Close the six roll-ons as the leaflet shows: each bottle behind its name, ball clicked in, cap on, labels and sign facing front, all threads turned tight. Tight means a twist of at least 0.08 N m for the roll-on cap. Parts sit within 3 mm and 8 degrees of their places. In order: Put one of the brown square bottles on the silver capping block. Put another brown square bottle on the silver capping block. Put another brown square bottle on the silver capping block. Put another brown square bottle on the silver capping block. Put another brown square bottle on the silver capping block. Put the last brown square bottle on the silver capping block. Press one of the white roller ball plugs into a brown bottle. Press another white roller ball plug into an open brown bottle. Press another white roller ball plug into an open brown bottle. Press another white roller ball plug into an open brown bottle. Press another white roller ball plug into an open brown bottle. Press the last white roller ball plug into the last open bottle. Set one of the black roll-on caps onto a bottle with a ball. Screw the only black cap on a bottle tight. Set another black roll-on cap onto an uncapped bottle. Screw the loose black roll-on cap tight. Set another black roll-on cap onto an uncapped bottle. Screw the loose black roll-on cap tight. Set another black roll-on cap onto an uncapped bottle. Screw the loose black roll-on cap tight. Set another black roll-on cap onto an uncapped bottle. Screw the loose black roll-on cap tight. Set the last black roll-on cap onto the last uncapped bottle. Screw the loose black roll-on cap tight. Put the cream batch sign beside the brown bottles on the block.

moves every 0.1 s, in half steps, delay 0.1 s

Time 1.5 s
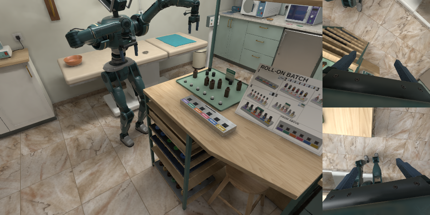C537 R442615546500600500436500423110e375573516 L568612680501600500564499576110e502545645

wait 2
B500497500
B500494500
B500491500
B501489500
B501486500
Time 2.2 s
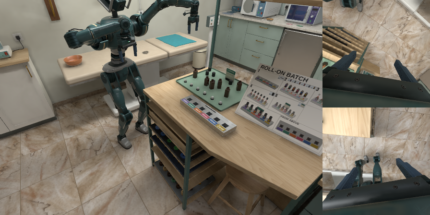C537 R440615544500600500436500423110e374573514 L566612677501600500565499576110e501545643

B501483500
B501481500
B501479501
B501476501
B501474500
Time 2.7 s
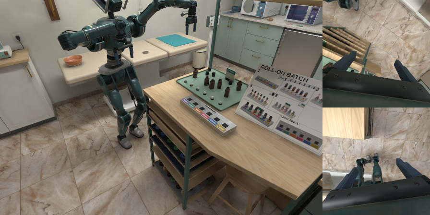C537 R435615536500600500436500423110e368573507 L560612670501600500564499577110e495545636

B501471500
B502469500
B502468500
B502467500
B501465501
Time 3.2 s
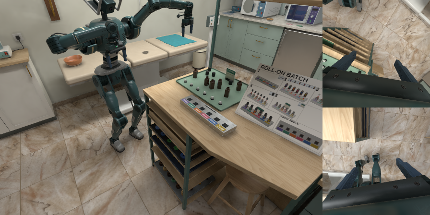C537 R425615523500600500436500423110e359573494 L551612657501600500564499576110e486545623

B502463501
B502462501
B502462500
B502460500
B502460500
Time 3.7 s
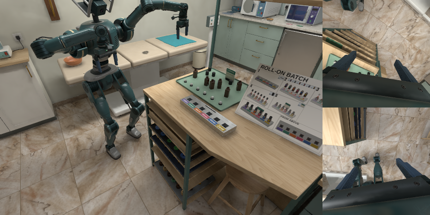C537 R415615509500600500437500423110e348573478 L540612643501600500564499577110e474545608

B502459501
B502460501
B502459500
B502459500
B502459500
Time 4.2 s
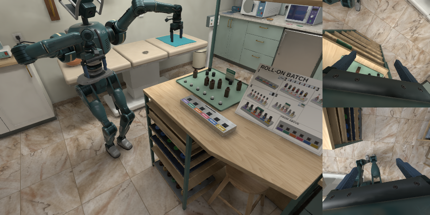C537 R401615490500600500437500423110e335573461 L525612624501600500564499577110e461545591

B502460501
B502461501
B502463501
B501464500
B501465500
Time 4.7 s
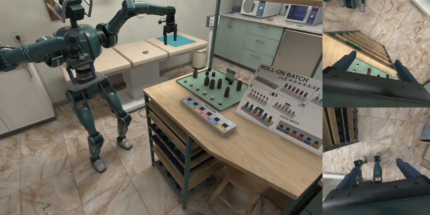C537 R388615473500600500437500422110e323573444 L513612608501600500564499577110e449545574

B502466500
B502468500
B502470500
B501472501
B501474501
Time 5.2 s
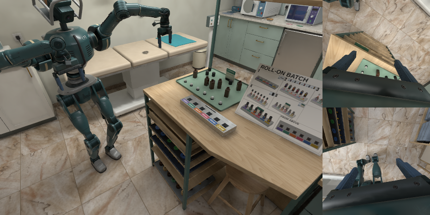C537 R378615459500600500437500422110e312573430 L503612594501600500564499577110e438545560

B501476500
B501478500
B501480500
B501483500
B501487500
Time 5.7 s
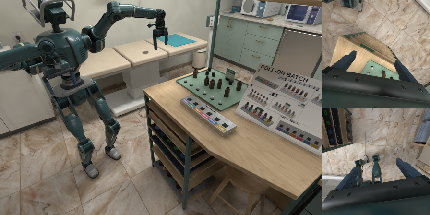C537 R371615450500600500437500422110e305573420 L495612585501600500564499577110e430545550

B500489500
B500492500
B500494500
hold
B502499500
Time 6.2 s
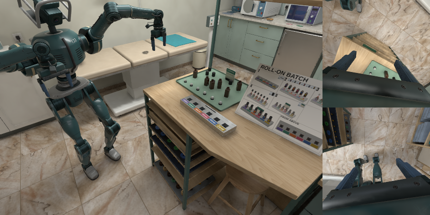C537 R368615446500600500437500422110e301573416 L492612581501600500564499577110e427545546

B507499500
B514498500
B521496500
B527495500
B533494500
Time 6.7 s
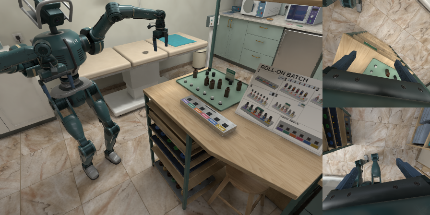C537 R373615441500600500437500422110e305573411 L497612576501600500564499577110e431545542

B539493500
B544492500
B549491500
B554490500
B558489500
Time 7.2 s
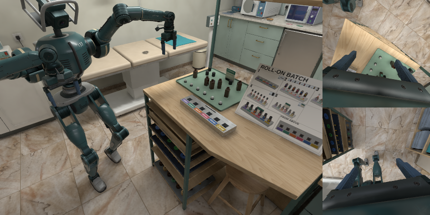C537 R387615423500600500437500422110e319573395 L512612558501600500564499577110e445545525

B562489500
B566488500
B569487499
B569487499
B571487500
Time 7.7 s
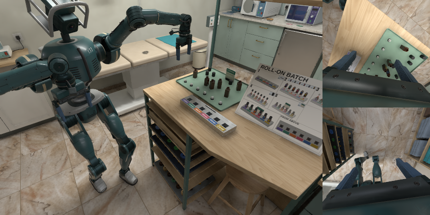C537 R410615396500600500437500422110e341573369 L535612531501600500564499577110e467545499

B574487500
B573487500
B573487500
B572487500
B571487500
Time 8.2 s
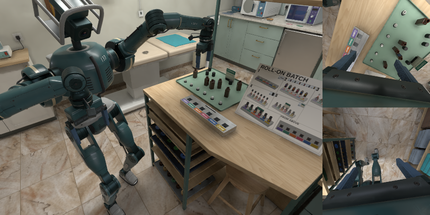C537 R436615366500600500437500422110e366573339 L560612501501600500564499577110e492545469

B569487500
B566488499
B564488499
B560489500
B556490500
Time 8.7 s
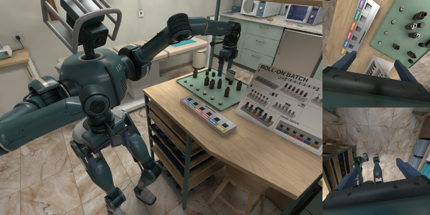C537 R459615339500600500437500423110e390573311 L584612473501600500564499577110e516545440

B552491500
B547492500
B542493500
B536493500
B529494500
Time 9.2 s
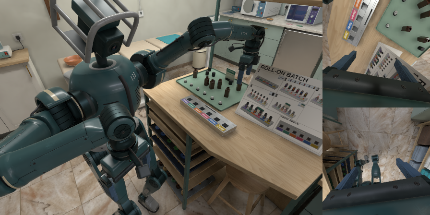C537 R476615319500600500437500423110e408573290 L601612453501600501564499577110e534545420

B523496500
B517497500
B511498500
hold
hold
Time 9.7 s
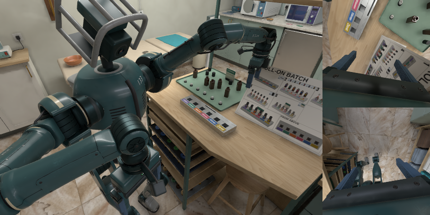C537 R482615311500600500437500422110e415573281 L607612446501600500564499577110e541545411

hold
hold
hold
L496514501500516500460
L491528510499532503460
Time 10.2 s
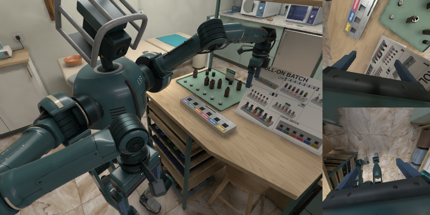C537 R482615311500600500437500422110e415573281 L607612446501600500565499576109e541545411

L472538529499546503460
L454540551500554500460
L440528579500558500460e488460546
L441516600500560500465e490454571
L456512614498562501500
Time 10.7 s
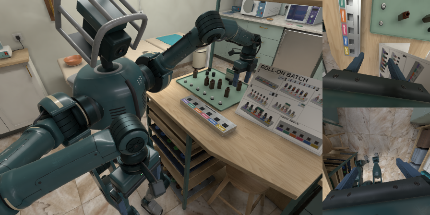C537 R482615311500600500437500423110e415573281 L596620459500600500592500539064e540540416

L475516620500560500500
L503526621500560500500
L522538617500562500500
L536556600500560500500
L540570581501560497500e537550597
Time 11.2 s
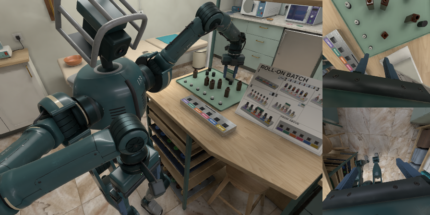C537 R482615311500600500437500423110e415573281 L595627491499600499599501484042e545537443

L534576556501560497500e529548579
L523568530501556497500e519538557
L513550513502548499500
L506532504500534500500
L503514501499518498500
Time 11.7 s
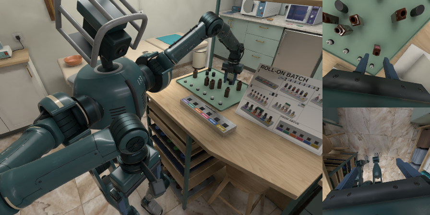C537 R482615311500600500437500422110e415573281 L601644501499600500580500440042e551548462

hold
L499500498
hold
hold
hold
L500502500500528500500
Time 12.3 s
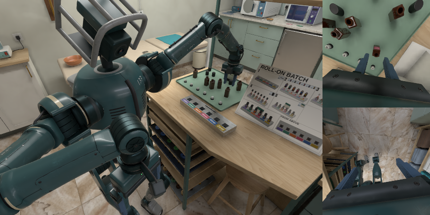C537 R482615311500600500437500423110e415573281 L601645501500600500577500436042e552549463

L500504500501558502500
L502508499500586500500
L501510497500604500500
L499514498498610501500
L500516500497614499500e482506548
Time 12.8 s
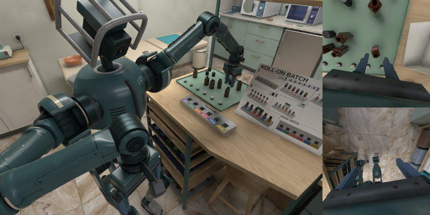C537 R482615311500600500437500422110e415573281 L601647501500600500530501404042e550548468

L500520500497608499500e489510537
L499524498497596499500e499512517
L500530500500564500500e509516503
L500536500500532500500e513520502
L500534500e510518505
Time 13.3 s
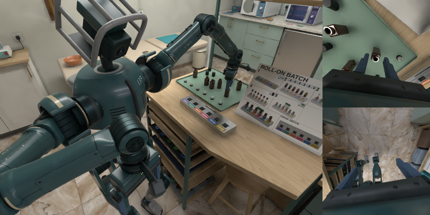C537 R482615311500600500437500423110e415573281 L601653501500600500445500416042e548551475

L500528500
L500518500
L500510500
hold
hold
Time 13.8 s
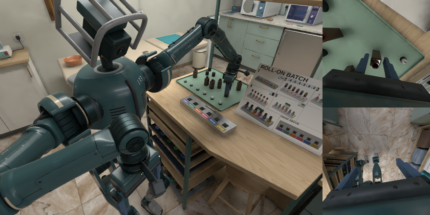C537 R482615311500600500437500422110e415573281 L601659501500600500442500419042e550555477

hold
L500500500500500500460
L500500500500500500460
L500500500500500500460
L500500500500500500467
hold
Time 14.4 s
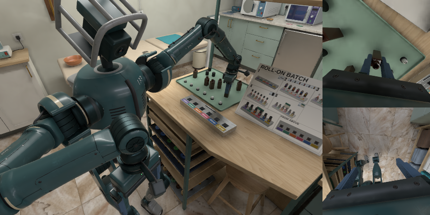C537 R482615311500600500437500423110e415573281 L601659501500600500442500419026e550555477

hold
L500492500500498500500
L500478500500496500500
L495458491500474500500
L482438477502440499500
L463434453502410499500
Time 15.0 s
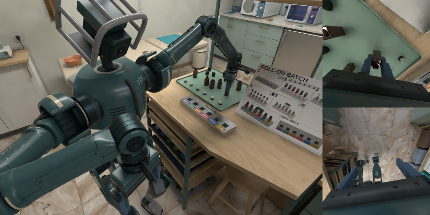C537 R482615311500600500437500422110e415573281 L601655501500600500448500414026e549552475

L444442428501392502500
L430460412501386502500
L424474407501386502500
L423486402501384502500
L423492403501386502500e464476386
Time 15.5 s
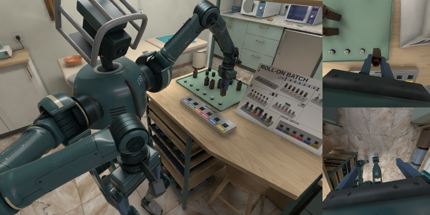C537 R482615311500600500437500423110e415573281 L588643484501600500530500404025e543535449

L424498405501386502500
L426500407498384501500
L437504418498386501500
L450508434501386502500e468522405
L466514455501396502500e481528426
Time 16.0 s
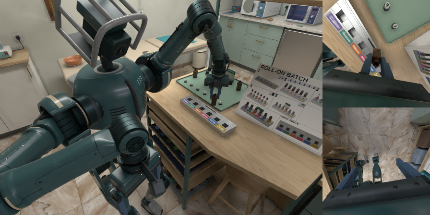C537 R482615311500600500437500423110e415573281 L567641457501600500599499490025e532532418

L478516473498414501500
L489514487498442501500
L496510495500474500500
hold
L500502500
